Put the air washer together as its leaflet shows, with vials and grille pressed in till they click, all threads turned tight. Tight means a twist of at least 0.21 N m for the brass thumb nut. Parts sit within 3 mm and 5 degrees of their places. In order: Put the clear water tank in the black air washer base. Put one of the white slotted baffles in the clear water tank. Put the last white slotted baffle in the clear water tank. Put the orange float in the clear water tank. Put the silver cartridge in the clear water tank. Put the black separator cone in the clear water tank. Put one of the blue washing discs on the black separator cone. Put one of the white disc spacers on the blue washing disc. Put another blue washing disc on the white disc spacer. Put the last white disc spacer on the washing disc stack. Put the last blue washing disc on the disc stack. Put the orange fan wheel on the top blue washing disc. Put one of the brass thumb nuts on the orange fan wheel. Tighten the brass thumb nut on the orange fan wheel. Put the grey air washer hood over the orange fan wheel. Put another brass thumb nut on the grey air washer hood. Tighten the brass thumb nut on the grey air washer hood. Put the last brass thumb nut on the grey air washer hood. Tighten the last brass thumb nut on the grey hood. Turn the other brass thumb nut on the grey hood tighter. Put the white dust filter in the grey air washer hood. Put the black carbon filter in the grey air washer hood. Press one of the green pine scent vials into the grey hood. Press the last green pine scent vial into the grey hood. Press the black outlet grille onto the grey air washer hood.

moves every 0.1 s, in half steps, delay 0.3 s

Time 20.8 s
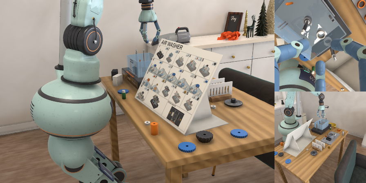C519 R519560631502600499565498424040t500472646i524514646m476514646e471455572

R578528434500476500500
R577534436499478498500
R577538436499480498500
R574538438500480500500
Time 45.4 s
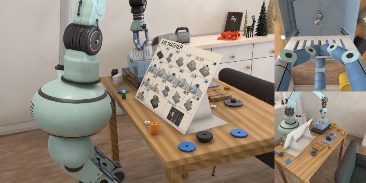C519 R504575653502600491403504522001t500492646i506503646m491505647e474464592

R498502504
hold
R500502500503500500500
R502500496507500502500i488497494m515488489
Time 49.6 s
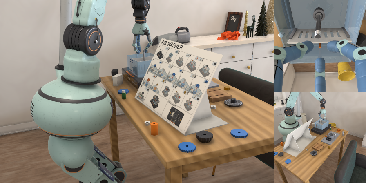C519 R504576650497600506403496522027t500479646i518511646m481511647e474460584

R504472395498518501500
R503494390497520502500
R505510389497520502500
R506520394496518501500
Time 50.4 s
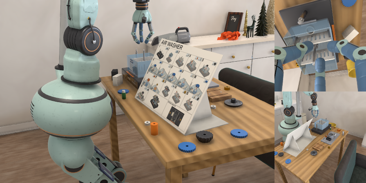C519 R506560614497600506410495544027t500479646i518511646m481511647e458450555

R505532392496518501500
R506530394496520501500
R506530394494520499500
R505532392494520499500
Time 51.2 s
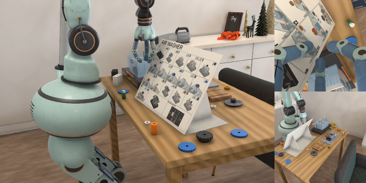C519 R507572567498600504427496568027t500479646i518511646m481511647e447449553

R505532392496520501500
R505532389494520499500
R505532389494518499500
R505532389494518499500
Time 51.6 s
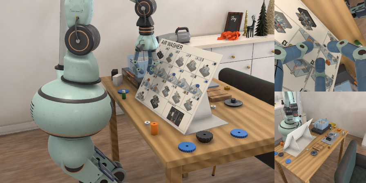C519 R508579544499600504437497578027t500479646i518511646m481511647e454450556

R505532389494520499500
R505530392496520501500
R503532390496520501500
R506532394497518500500
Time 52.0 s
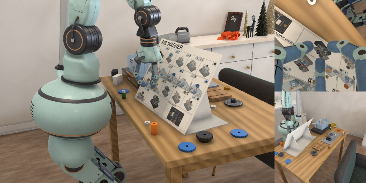C519 R509585521500600502449498586027t500479646i518511646m481511647e468452550

R506532401497518500500
R503532420497516500500
R501532452497510500500
R502526479497506500500
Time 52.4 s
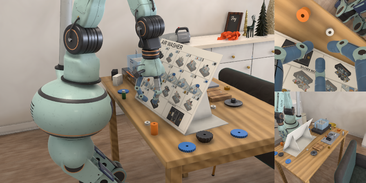C519 R510591498500600502462499592027t500479646i518511646m481511647e480457536

R501514494
hold
hold
R500512500t500496500i504502500m497502500
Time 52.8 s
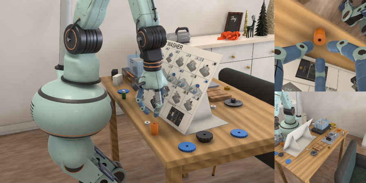C519 R510598486500600501470499595027t500479646i518511646m481511647e485462526

R500524500t500494500i505503500m495503500
R500534500
R501538502
R501534502
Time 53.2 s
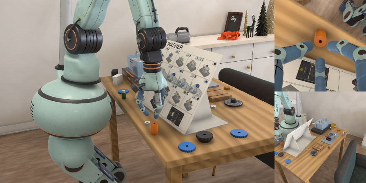C519 R510599486500600500470500595028t500478646i519511646m481511647e486463526

R500526500
R500516500498502501500
hold
R500500500500500500500
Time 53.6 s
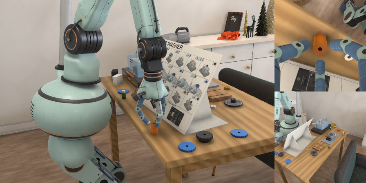C519 R510607486500600500470500595038t500473646i523514646m476514647e491467521

hold
hold
Rt500505500i497498500m505497500
hold
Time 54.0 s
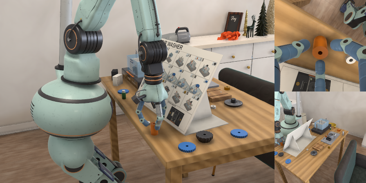C519 R510609486500600500471500596038t500473646i523514646m476514647e492468520

Ri497498500m505497500
Rt500505500i497498500m505497499
Ri497498500m505497499
Rt500505500i496498500m505497500
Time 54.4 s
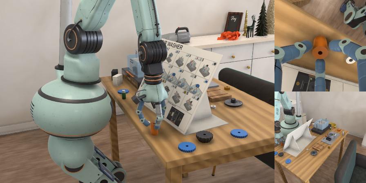C519 R510608486500600500471500596031t500477646i521512646m480511647e492468520

Rt500505500i496498500
Rt500502499i498499499m502499499
Rt500504497i494496497m506496496
Rt500506497i492495496m508495495
R500498500
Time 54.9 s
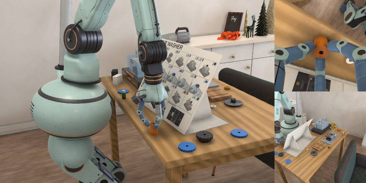C519 R510608486500600500471500596022t500482647i518511647m484509647e492468520

R500486500m507496497
R498470501
R499444506
R498424517t500504498i494497497m505497497
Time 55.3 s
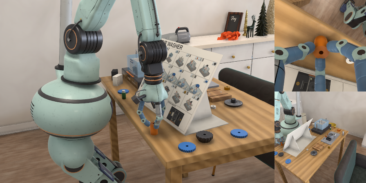C519 R510608486500600500471500596021t500482646i518510646m485509646e492468521

R498418544
R495424571
R495440591t500505498i493497497m506496497
R495454601m507496497
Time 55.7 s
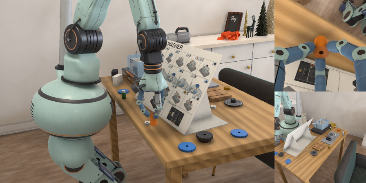C519 R510597488500600500471500596021t500482646i518510646m485509646e485461528

R495464604503498500500
R494470606i493496497
R495474611
R493474612
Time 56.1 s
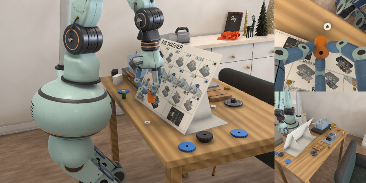C519 R509584506500600499471501596021t500482646i518510646m485509646e471453546

R493474612
R493474612
R495474611
R495474611
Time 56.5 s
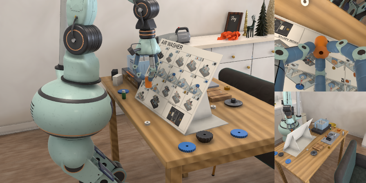C519 R508577529500600499470501595021t500482646i518510646m485509646e456450556

R495474608
R495474611503498500500
R493474612
R495474614
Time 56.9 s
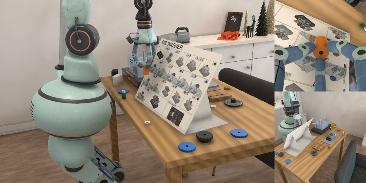C519 R507572553500600499470501595021t500482646i518510646m485509646e444449555

R495474611
R495474611
R495474611
R495474614
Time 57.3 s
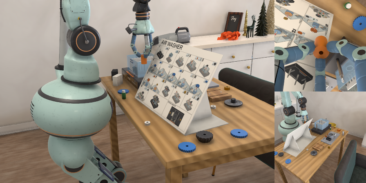C519 R506566576500600498469502595021t500482646i518510646m485509646e444449549

R495474614
R495474611
R495476611
R495480614
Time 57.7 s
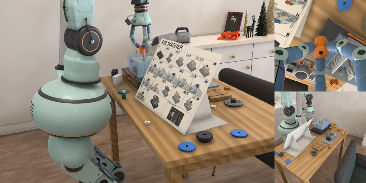C519 R505559602500600499469501595021t500482646i518510646m485509646e455450552

R493488612
R493496612
R493510615
R494528609
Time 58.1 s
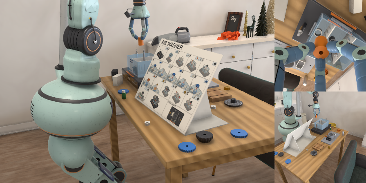C519 R504554626500600499469501595021t500482646i518510646m485509646e463452563

R495554591
R496578572
R498590544
R498590521
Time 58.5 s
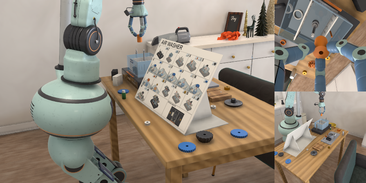C519 R503556647500600499469501595021t500482646i518510646m485509646e469456577

R500568507
R500544503
R500520500t500506497i493497497m506495497
R499508498500498500500t500504498i495498498m503497498
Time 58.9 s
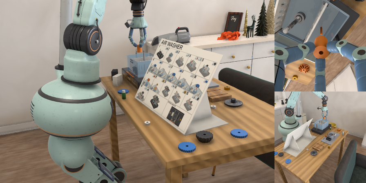C519 R503574657500600499469501595021t500482646i518510646m485509646e474463591

hold
hold
Rm505497498
R500504500
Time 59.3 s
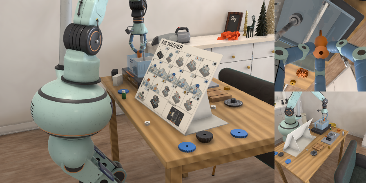C519 R503580657500600499469501595021t500482646i518510646m485508646e476465593

R503508500
R503510500
R500510500
R500510500
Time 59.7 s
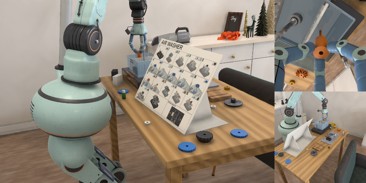C519 R503581657500600499468501595021t500482646i517511646m484509646e476465594

R500508500
R500508500
R499508498
R500510500
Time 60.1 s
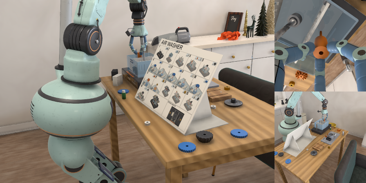C519 R503582657500600499468501595021t500482646i517511646m484509646e476466594

R500508500
R500504500
hold
hold
